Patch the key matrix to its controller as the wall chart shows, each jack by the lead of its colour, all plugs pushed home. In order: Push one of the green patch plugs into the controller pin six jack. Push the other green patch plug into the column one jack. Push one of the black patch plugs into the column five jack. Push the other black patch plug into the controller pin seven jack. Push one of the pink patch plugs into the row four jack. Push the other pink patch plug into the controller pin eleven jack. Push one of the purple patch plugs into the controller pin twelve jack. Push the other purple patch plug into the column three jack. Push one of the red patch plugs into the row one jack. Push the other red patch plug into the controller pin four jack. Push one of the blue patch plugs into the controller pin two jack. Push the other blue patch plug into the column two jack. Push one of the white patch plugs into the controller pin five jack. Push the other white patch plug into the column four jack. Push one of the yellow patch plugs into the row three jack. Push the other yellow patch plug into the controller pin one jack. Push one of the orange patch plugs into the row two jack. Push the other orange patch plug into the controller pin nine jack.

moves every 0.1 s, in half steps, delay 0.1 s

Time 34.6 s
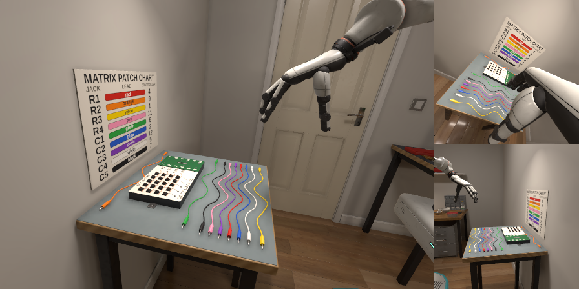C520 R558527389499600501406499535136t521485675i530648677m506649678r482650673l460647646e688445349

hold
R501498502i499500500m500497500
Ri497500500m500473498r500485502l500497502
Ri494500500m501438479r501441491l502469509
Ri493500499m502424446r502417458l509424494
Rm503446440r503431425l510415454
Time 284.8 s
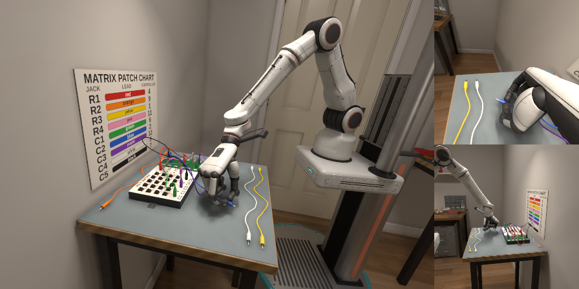C520 R516597381524594475427500432000t525552654i527576656m509564590r486561580l469559573e589462444

hold
hold
R499490503497500504500
R496480505493500508500
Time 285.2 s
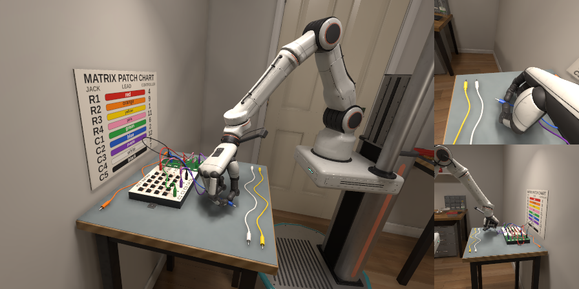C520 R516596381523594474427499432000t525552654i528576656m509564590r486561580l469559572e589462445

R490464508489502518500
R485450511484504525500t502512494i501488493
R480438513483506535500t502513494i502487492m500501499
R476434514484508541500t502512494i502488493r499500499
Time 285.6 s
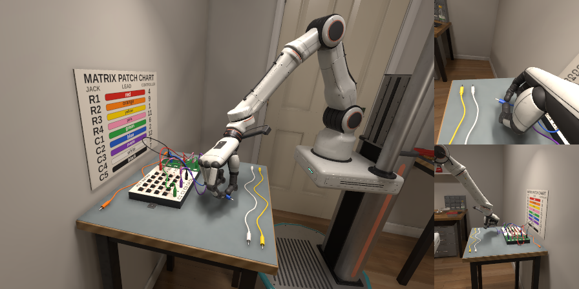C520 R511586382504593464427478435000t525552654i527576656m509564589r486561580l469559572e595457448

R476436511489510545500t502515493i502485491
R475440512494512547500t502517491i501483489
R476446511501514547500t503520489i502481487
R478452510507516544500t503522488i501479486
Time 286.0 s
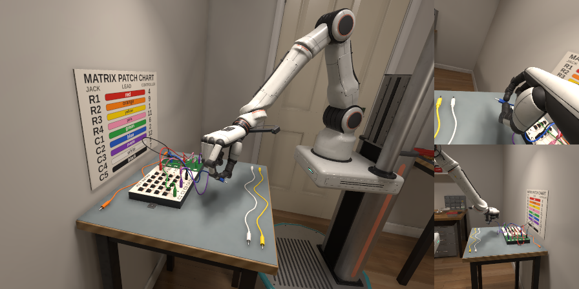C520 R503572385468587462435451442000t525552654i528576656m509565589r485561579l469559572e604453450

R479458507513518541500t504523487i504478485
R478464505517518539500
R480468505520518537500
R480470505526520534500
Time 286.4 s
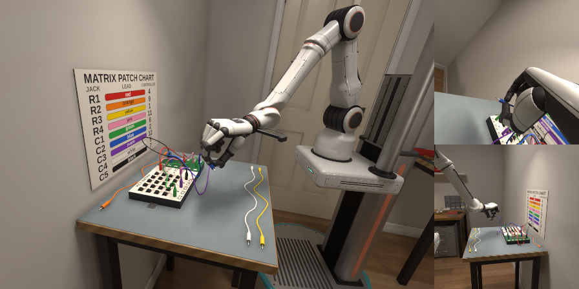C520 R497564387443578475442440444000t525552654i526576656m509564589r485561579l469559572e609451448

R479472503528522530500
R478476501532524528500
R475478500536528523500
R473478501539530520500
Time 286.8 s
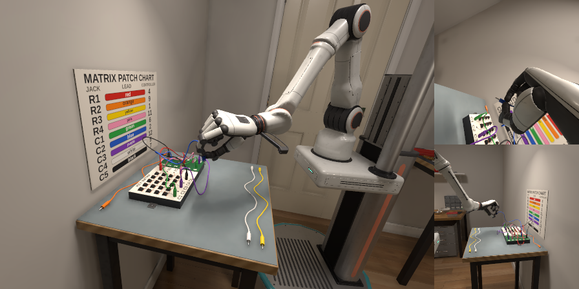C520 R490557389424565508445442440000t525552654i526576656m509564589r485561579l469559572e610452442

R473482501541532516500
R470486500543536511500
R468490500542538502500
R467492498540540494500
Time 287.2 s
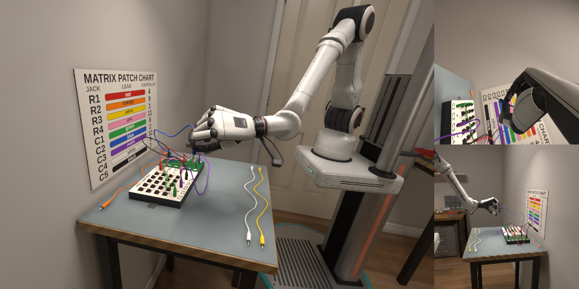C520 R483553392428551546432457441000t525552654i526576656m509564589r485561579l469559572e606456432

R466494501536538487500
R466498501529538479500
R468504500522534474500
R470512500515530473500
